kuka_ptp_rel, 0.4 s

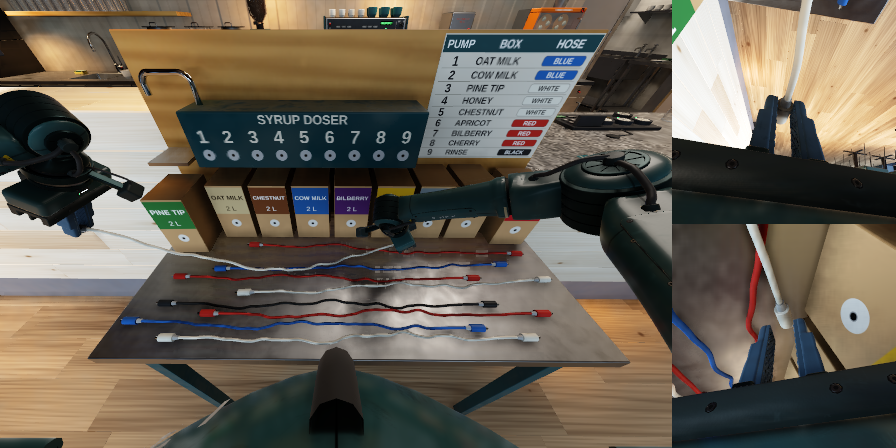R joints 94 23 -121 86 -119 74 -29, 574 -193 839, 42 -39 -82, 90 31 31, 21. L joints 98 74 -87 109 -113 113 -69, 418 471 1032, 6 51 -86, -99 11 0, 15. Torso joints 369. Base. Head 0 41. Camera 113 0 1304, 75 0 -66, 0 -100 0

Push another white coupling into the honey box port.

R: PTP_REL {A1 -1.16, A2 -1.55, A3 -2.10, A4 -2.59, A5 -1.21, A6 -3.18, A7 1.63}
L: PTP_REL {A1 0.17, A2 -0.17, A3 0.10, A4 -0.17, A5 0.08, A6 0.25, A7 -0.12}
L: GRIP(0.0)
SET_torso({t1 -1.9})
